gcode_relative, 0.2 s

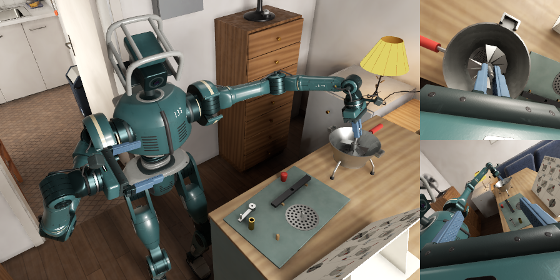R 424 -168 457, -8 99 -15, 97 4 -25, 110. L 437 687 190, 32 10 -94, 29 -96 0, 11. Base. Camera 1027 -327 978, -69 39 -61, 52 85 -4

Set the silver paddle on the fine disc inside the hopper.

T2 G91 G1 X0.2 Y0.3 Z-1.8 A0.0 B0.0 C0.0 S0.0
